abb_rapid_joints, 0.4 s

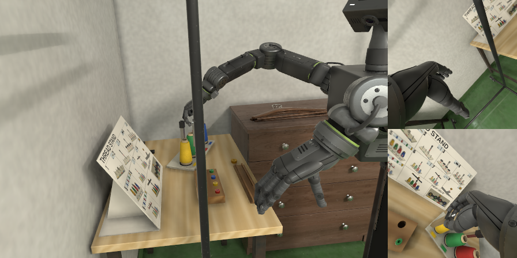R joints 115 48 -119 98 74 -53 56, 602 -224 232, 0 0 -100, 100 3 0, 17, tips 13 24 104, 20 54 105, 5 54 105, -8 34 49, -18 34 44. L joints 52 118 -40 126 101 -56 20, 370 422 317, 0 0 -100, -100 0 0, 81, tips 13 10 103, 18 -89 104, 3 -89 105, -11 -90 102, -24 -88 86. Torso joints 680. Base. Camera 476 829 605, 11 -93 -35, -99 -10 -6
T_ROB_R: MoveAbsJ [114.9,48.0,-118.9,98.2,74.4,-53.4,56.1], vmax, fine, tool0;
T_ROB_R: g_MoveTo 17.4;
T_ROB_R: Set_thumb [12.9,24.3,104.3];
T_ROB_R: Set_index [19.6,54.5,105.0];
T_ROB_R: Set_middle [4.7,54.2,105.0];
T_ROB_R: Set_ring [-7.8,33.9,48.7];
T_ROB_R: Set_little [-17.8,33.8,43.7];
T_ROB_L: MoveAbsJ [51.8,117.9,-40.2,126.4,100.7,-56.3,19.8], vmax, fine, tool0;
T_ROB_L: g_MoveTo 80.6;
T_ROB_L: Set_thumb [12.6,10.3,103.3];
T_ROB_L: Set_index [17.7,-89.0,104.3];
T_ROB_L: Set_middle [3.3,-89.5,105.3];
T_ROB_L: Set_ring [-10.6,-90.1,102.1];
T_ROB_L: Set_little [-23.7,-87.9,85.8];
Set_torso [679.6];
Set_base [0.0,0.0,0.0];

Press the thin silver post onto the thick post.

T_ROB_R: MoveAbsJ [116.0,50.4,-118.4,82.7,82.5,-55.0,43.3], vmax, fine, tool0;
T_ROB_R: g_MoveTo 2.7;
T_ROB_R: Set_thumb [13.9,36.6,101.2];
T_ROB_R: Set_index [19.5,48.6,103.2];
T_ROB_R: Set_middle [5.3,48.3,102.5];
T_ROB_R: Set_ring [-8.8,35.0,47.5];
T_ROB_R: Set_little [-17.9,35.0,42.6];
Set_base [0.0,-0.1,0.0];
